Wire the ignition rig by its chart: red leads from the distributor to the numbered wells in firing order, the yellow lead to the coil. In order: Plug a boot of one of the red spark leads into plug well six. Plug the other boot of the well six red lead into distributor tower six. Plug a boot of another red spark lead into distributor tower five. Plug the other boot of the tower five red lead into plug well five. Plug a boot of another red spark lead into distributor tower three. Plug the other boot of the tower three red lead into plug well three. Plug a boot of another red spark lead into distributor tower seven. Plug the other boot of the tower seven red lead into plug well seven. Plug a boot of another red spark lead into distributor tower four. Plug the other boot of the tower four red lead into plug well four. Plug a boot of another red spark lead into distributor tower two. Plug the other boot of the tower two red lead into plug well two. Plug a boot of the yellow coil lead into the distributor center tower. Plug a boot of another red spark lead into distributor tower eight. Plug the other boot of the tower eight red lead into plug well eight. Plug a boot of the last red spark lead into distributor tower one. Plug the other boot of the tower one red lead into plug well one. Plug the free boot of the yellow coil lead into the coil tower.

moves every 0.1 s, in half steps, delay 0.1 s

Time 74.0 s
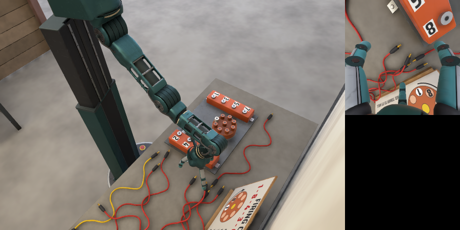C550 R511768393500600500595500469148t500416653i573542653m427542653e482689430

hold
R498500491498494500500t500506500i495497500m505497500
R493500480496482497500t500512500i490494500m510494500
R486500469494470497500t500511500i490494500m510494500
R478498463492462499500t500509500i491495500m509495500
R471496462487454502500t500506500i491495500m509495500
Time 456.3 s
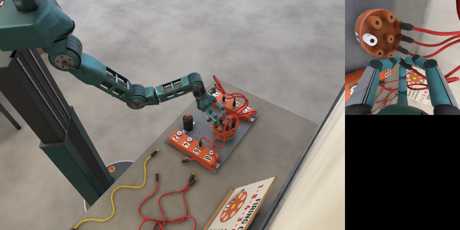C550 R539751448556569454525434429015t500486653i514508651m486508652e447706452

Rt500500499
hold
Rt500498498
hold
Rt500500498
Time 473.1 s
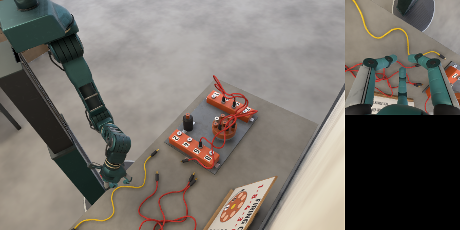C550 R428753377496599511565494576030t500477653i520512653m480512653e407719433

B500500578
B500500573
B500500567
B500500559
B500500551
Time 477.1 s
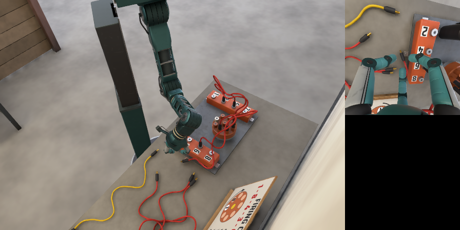C550 R489761415497597523590493543034t500475653i522513653m478513653e484716472

R531556475516522511500
R525554484514520511500
R517552497511514508500
R506552511
R499546516
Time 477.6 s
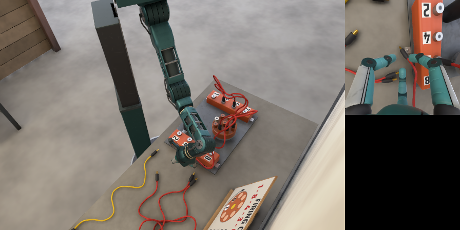C550 R496775410492593537596497528034t500475653i522513653m478513653e493704454

R498528512
R499512506
hold
hold
hold
hold
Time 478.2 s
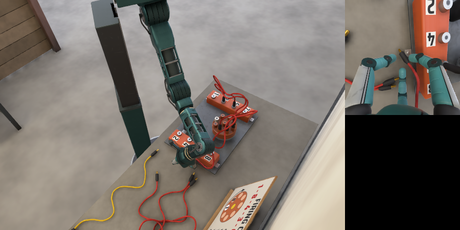C550 R496780412492593537596497528034t500475653i522513653m478513653e494704454

R499512504500502498500t500501500i499499500m501499500
R498522510t500505499i494497498m506497498
R498526512498502498500t500502500i498499500m501499500
R498522510498500498500
R499518506
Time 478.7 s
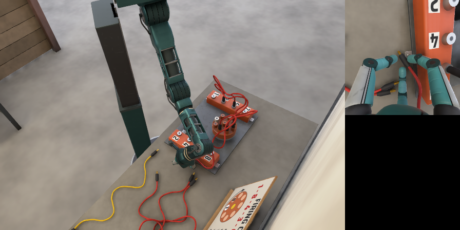C550 R495785414494593536596496526028t500478652i519511652m481511652e493705454

R499512504500500498500t500499500
hold
R500502502
hold
hold
Rt500510500i491495500m509495500
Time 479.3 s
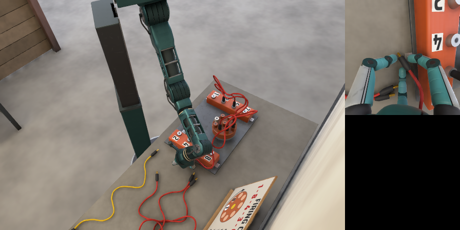C550 R495787415495593537596495527030t500477652i520511653m480512652e493705455

Rt500511500i481489490m519489490
Ri481489489m519489489
Rt500505499i481489488m518489488
Rt500507499i482489488m518490488
Rt500510498
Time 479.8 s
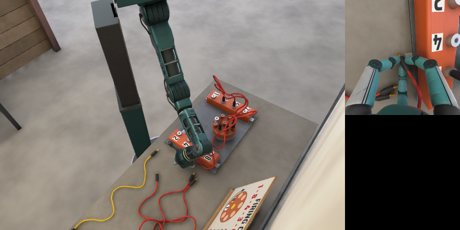C550 R495787415495593536596495527014t500485653i513508651m487508650e493705455

Rt500513496
Rt500514494
Rt500515492
R502502500
hold
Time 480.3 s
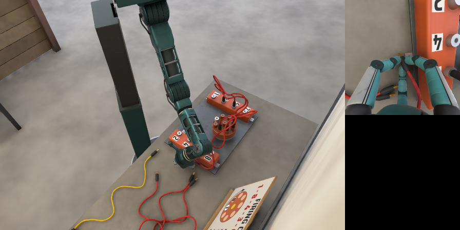C550 R495787415495593536596495527013t500487654i513508651m487508650e493705455

hold
R500496500
R500492498
R498486498
R496480497
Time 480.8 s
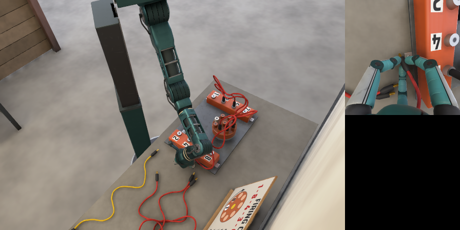C550 R495786415495593536596495527013t500487653i513508651m487508650e493705455

R494476497
R494478497
R496486497
R500494498
hold
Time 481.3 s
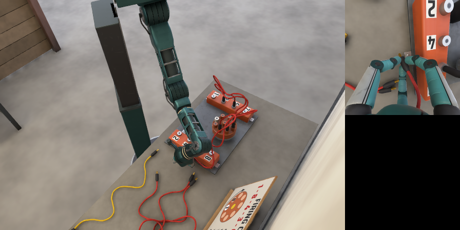C550 R494781414495593536596495527013t500487653i513508651m487508650e492706456

hold
R496494497496506497500
R493486495493514495500
R489478494487518493500
R485474493483522491500
